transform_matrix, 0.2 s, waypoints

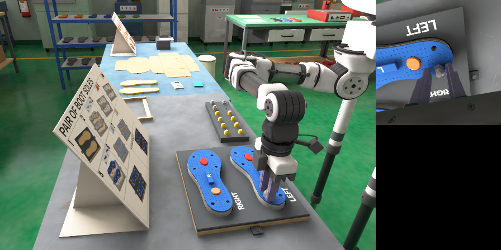R 560 383 53, 0 0 -100, -23 97 0, 25. Base. Camera 743 902 510, 2 -88 -48, -100 -3 2
matrix: -0.973 -0.231 0.001 0.560 -0.231 0.973 -0.002 0.383 0.000 -0.002 -1.000 0.053; gripper: 0.025
base: 0.000 0.000 0.000

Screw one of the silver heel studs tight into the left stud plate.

matrix: -0.715 -0.699 0.002 0.560 -0.699 0.715 -0.001 0.383 0.000 -0.002 -1.000 0.053
